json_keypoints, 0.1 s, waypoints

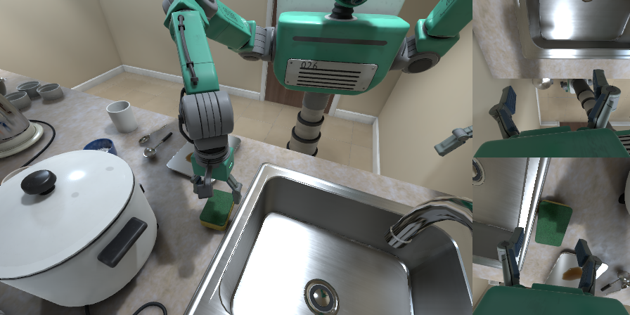R 628 -273 981, 0 0 -100, -9 -100 0, 86. L 530 229 1104, 0 0 -100, 0 -100 0, 116. Base. Camera 913 -165 1394, -70 -15 -70, -21 98 -1
{"right": {"points": [628.4, -273.5, 1101.1, 633.2, -220.6, 981.2, 623.4, -326.1, 981.1]}, "left": {"points": [529.9, 228.9, 1224.0, 529.7, 161.0, 1104.0, 529.7, 297.0, 1104.1]}, "base": [0.0, 0.0, 0.000]}

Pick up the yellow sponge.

{"right": {"points": [632.9, -273.1, 1056.0, 637.1, -220.2, 936.0, 627.7, -325.8, 936.0]}, "left": {"points": [529.6, 229.6, 1224.2, 529.5, 161.6, 1104.2, 529.5, 297.6, 1104.2]}, "base": [0.0, -0.4, 0.000]}
